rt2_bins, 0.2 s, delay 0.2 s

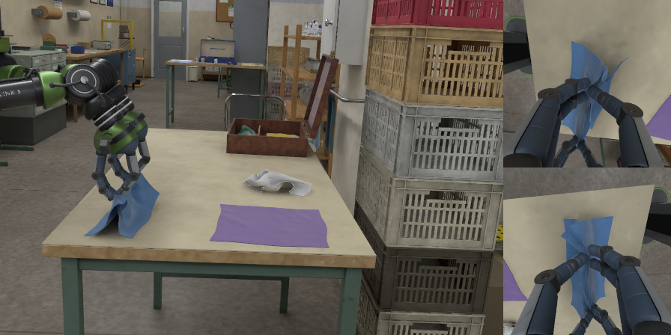R 442 -71 936, -1 0 -100, -100 1 1, 0, tips 0 -7 146, 12 9 147, -12 9 147. L 441 70 937, -1 0 -100, 100 5 -1, 0, tips 0 9 145, 12 -4 146, -12 -4 147. Base. Camera 675 -1201 1286, 5 97 -25, 100 -4 5

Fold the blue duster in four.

0 121 130 138 128 128 128 255 128 128 128 128 128 128 128 128 128 121 130 138 128 128 128 255 128 128 128 128 128 128 128 128 128 128 128 128
